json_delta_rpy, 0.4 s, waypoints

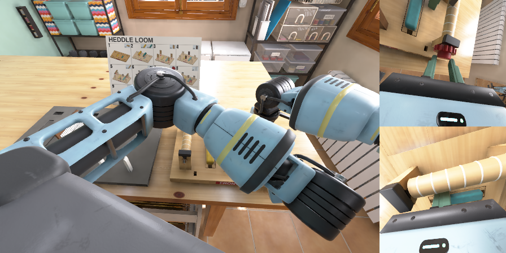R 558 -25 36, 0 0 -100, -94 -35 0, 0. L 426 -118 80, 64 -9 -77, 33 -87 37, 29. Base. Head 24 45. Camera 141 33 473, 65 29 -70, 40 -91 0

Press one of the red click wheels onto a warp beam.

{"right": {"position": {"x": 0.1, "y": 0.1, "z": -18.0}, "rotation": {"roll": -0.1, "pitch": 0.5, "yaw": 0.1}}, "left": {"position": {"x": 8.4, "y": 2.5, "z": -3.6}, "rotation": {"roll": -0.2, "pitch": 0.7, "yaw": -0.1}, "grip": 0.44}, "base": {"forward": 0.1, "left": -0.5, "turn_left": 0.0}, "head": {"pan": -0.2, "tilt": 0.0}}
